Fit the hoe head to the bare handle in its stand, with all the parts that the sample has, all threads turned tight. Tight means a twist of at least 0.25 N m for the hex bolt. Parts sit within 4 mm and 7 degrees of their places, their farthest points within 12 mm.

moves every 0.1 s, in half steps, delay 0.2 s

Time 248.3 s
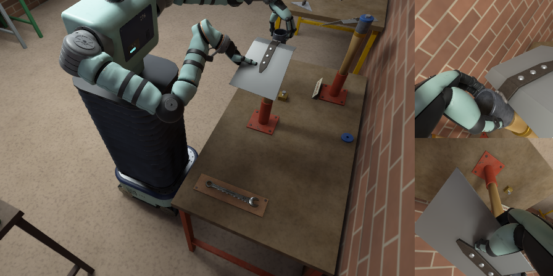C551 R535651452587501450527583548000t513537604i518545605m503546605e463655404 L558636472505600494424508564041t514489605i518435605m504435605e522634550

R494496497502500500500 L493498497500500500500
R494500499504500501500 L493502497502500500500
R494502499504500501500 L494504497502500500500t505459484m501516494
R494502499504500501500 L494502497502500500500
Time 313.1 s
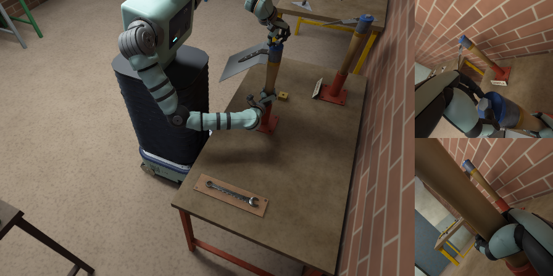C551 R557705482494500600600500506000t514538602i518548603m505537603e463700438 L557646472500600500415500447013t515479590i514442592m506464562e532586533

hold
L498498502500504500500t500498501i500503500
L498498502500510500500t500495500i501505500
L498496502500528500500i501505500
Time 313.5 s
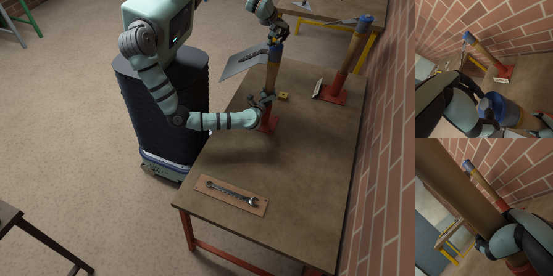C551 R557705482495500600600500505000t514539602i518548603m505537603e463701438 L557646473500600500415500447013t515479590i514443592m506464562e532586533

L497496504500550500500i501505500
L499498504500572500500t500499500i500501500
L499498504500590500500t500499499i501504498m500500499
L500498502500598500500t500494497i501508495m500500497
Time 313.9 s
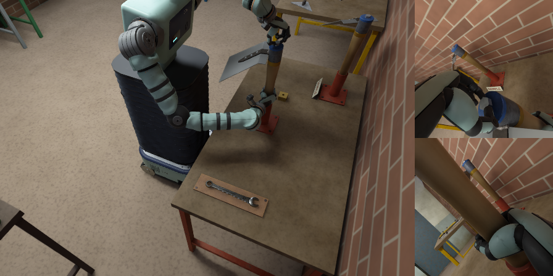C551 R557705482494500600600500506000t514539602i518548603m505537603e463701438 L557646473500600500402500482007t515475590i515447592m506464562e539588542

L498498502500600500500t500490495i502512493
L498498502500598502500i502511494m500500497e558584570
L498498502500598502500t501489495i502512494m500500497
L500498502500598500500
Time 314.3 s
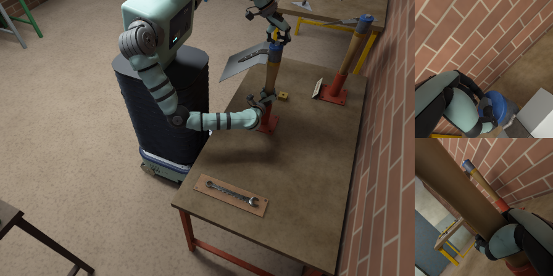C551 R557705482495500600600500505000t514538602i518548603m505537603e463701438 L557646473500600501411500546006t514474590i515448591m506464560e550598555

L500498502500600500500m500500497
L498498502500600502500
L498498500500598502500
L498498500500598502500m500500498
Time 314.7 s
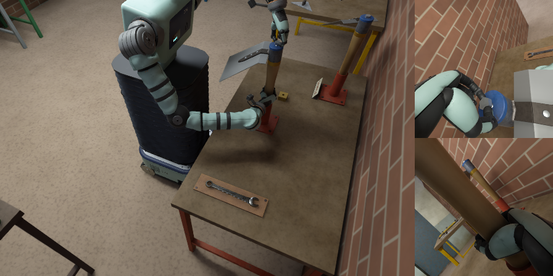C551 R557705482495500600600500505000t514538602i518548603m505537603e463700438 L557646473501600501477500597006t514474590i515448591m506463556e558619567

L498498500500600502500
L498498500502600502500
L496498499502600502500m500499499
Ri499495498m499498499 L494498497500594502500
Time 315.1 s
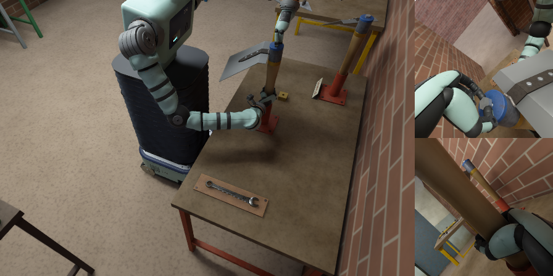C551 R557705483494500600600500506000t514539602i518548603m505537603e463700438 L558646473501600500550499586006t515474590i515448591m506463554e559627558

L494498497500582502500
L496498499502550500500
Rt499509497m500500501 L498498502502518500500
hold
